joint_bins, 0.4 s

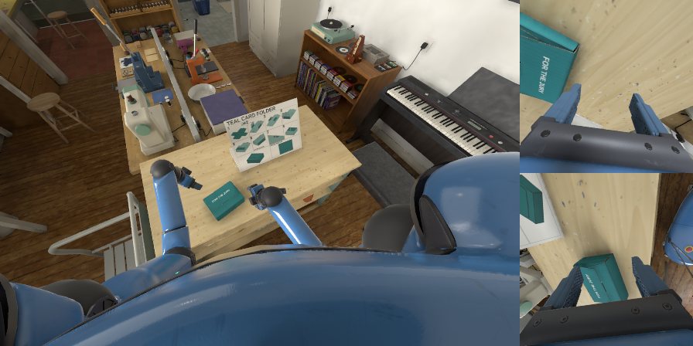R joints -27 -16 121 0 -77 -80, 398 -54 124, 42 22 -88, -85 -24 -46, 80. L joints 6 9 99 10 -96 -48, 534 225 127, 23 -15 -96, 69 73 5, 80. Torso joints 787. Base. Camera 95 -14 876, 49 -11 -87, -21 -98 0

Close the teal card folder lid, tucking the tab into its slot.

done
